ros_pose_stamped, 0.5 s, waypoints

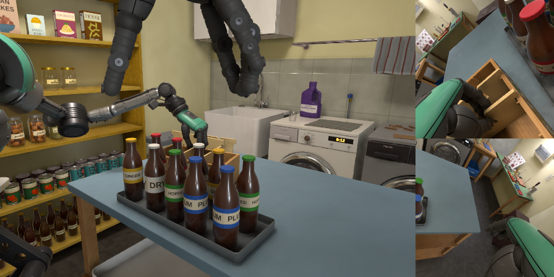R 400 -300 356, 0 0 -100, 100 0 0, 96, tips 15 -12 123, 21 106 124, 4 106 125, -13 107 122, -28 104 102. L 544 308 98, 6 3 -100, -73 68 -2, 1, tips 15 -39 124, 24 -55 125, 6 -54 125, -10 -43 56, -22 -42 51. Base. Camera 359 -559 368, 25 94 -25, 97 -25 1
right_pose: {position: {x: 0.3996, y: -0.2998, z: 0.3556}, orientation: {x: -0.707, y: -0.707, z: 0.000, w: 0.001}}
right_gripper: {position: 0.0960}
right_thumb: {thumb_x: 0.0150, thumb_y: -0.0120, thumb_z: 0.1231}
right_index: {index_x: 0.0211, index_y: 0.1056, index_z: 0.1242}
right_middle: {middle_x: 0.0040, middle_y: 0.1063, middle_z: 0.1253}
right_ring: {ring_x: -0.0125, ring_y: 0.1067, ring_z: 0.1216}
right_little: {little_x: -0.0281, little_y: 0.1044, little_z: 0.1022}
left_pose: {position: {x: 0.5437, y: 0.3080, z: 0.0984}, orientation: {x: -0.398, y: 0.917, z: 0.003, w: 0.033}}
left_gripper: {position: 0.0007}
left_thumb: {thumb_x: 0.0147, thumb_y: -0.0386, thumb_z: 0.1239}
left_index: {index_x: 0.0243, index_y: -0.0545, index_z: 0.1250}
left_middle: {middle_x: 0.0063, middle_y: -0.0539, middle_z: 0.1252}
left_ring: {ring_x: -0.0098, ring_y: -0.0434, ring_z: 0.0556}
left_little: {little_x: -0.0221, little_y: -0.0417, little_z: 0.0510}
base: {forward: 0.0000, left: 0.0000, turn_left: 0.000}

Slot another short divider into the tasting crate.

right_pose: {position: {x: 0.3994, y: -0.2996, z: 0.3556}, orientation: {x: -0.707, y: -0.707, z: 0.000, w: 0.000}}
left_pose: {position: {x: 0.5436, y: 0.3079, z: 0.0933}, orientation: {x: -0.398, y: 0.917, z: 0.003, w: 0.033}}
left_gripper: {position: 0.0006}
left_thumb: {thumb_x: 0.0158, thumb_y: -0.0461, thumb_z: 0.1214}
left_index: {index_x: 0.0233, index_y: -0.0503, index_z: 0.1233}
left_middle: {middle_x: 0.0059, middle_y: -0.0498, middle_z: 0.1232}
left_ring: {ring_x: -0.0099, ring_y: -0.0436, ring_z: 0.0554}
left_little: {little_x: -0.0215, little_y: -0.0411, little_z: 0.0519}
base: {forward: 0.0001, left: 0.0001, turn_left: 0.000}
